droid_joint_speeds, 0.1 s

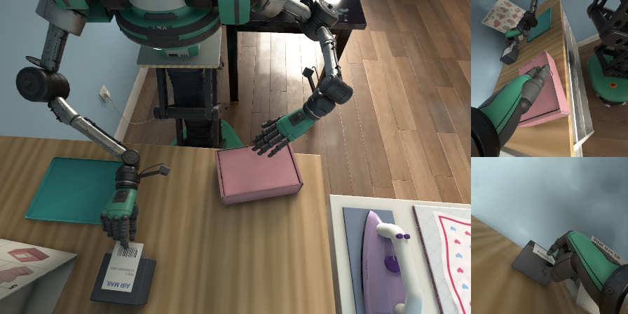R joints 54 31 -86 86 -44 -57 111, 629 -72 879, 77 4 -64, 64 3 77, 13, tips 15 27 124, 15 67 125, 6 43 74, -10 40 66, -21 39 59. L joints -29 54 33 118 92 -82 -63, 310 361 899, -3 3 -100, -36 93 4, 30, tips 55 -104 74, 27 -144 96, 4 -153 102, -18 -145 97, -40 -122 85. Torso joints 293. Base. Camera 730 230 1551, -47 -3 -88, -3 100 -2

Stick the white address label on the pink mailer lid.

[0.02, -0.08, 0.03, -0.16, -0.02, 0.08, 0.04, 0.85, 0.000, 0.000, 0.000, 0.000, 0.000, 0.000, 0.000, 0.000, 0.000, 0.000, 0.000, 0.000, 0.000, 0.000, 0.000, 0.00, 0.00, 0.00, 0.00, 0.00, 0.00, 0.00, 0.69, 0.000, 0.000, 0.000, 0.000, 0.000, 0.000, 0.000, 0.000, 0.000, 0.000, 0.000, 0.000, 0.000, 0.000, 0.000, 0.000, 0.000, 0.000, 0.00]
